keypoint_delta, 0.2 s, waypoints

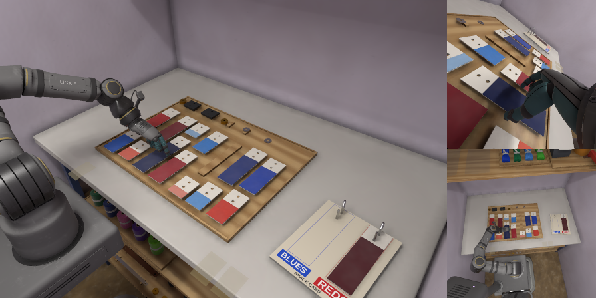R -219 612 790, 16 98 16, 74 -1 -67, 41, tips 13 3 105, 13 76 105, 5 37 63. Base. Camera 651, -2 62 79, 100 4 0

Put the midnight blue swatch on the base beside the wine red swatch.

R499512500497501504503501498t500500500i500500500m500500500 B500500500
